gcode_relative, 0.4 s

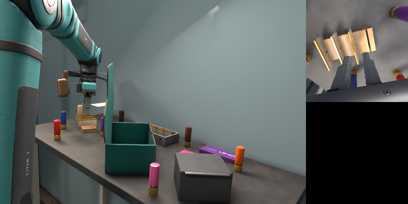R 549 447 82, -5 2 -100, -43 -90 0, 22. Base. Camera -28 -395 329, 75 63 -19, 65 -76 6

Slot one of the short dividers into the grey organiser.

G91 G1 X-2.6 Y1.7 Z-1.5 A0.0 B-0.1 C0.5 S21.8
